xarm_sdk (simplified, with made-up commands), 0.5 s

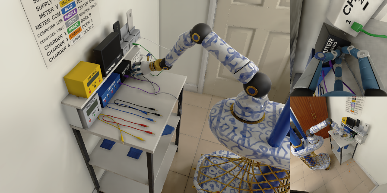R 764 -173 865, 92 1 -40, -40 0 -92, 8, tips 0 -3 144, 16 8 146, -14 7 145. Base. Camera 180 912 1749, 31 -67 -67, -92 -38 -4
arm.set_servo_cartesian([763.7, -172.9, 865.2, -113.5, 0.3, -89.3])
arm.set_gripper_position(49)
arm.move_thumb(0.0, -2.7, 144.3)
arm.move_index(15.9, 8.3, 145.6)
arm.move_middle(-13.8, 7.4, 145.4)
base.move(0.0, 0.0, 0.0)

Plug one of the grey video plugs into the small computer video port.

arm.set_servo_cartesian([776.0, -172.5, 865.3, -113.3, 0.3, -89.3])
arm.set_gripper_position(70)
arm.move_thumb(0.0, 9.2, 136.9)
arm.move_index(-14.2, -4.6, 124.6)
arm.move_middle(16.2, -4.6, 124.4)
base.move(0.2, 0.0, 0.0)
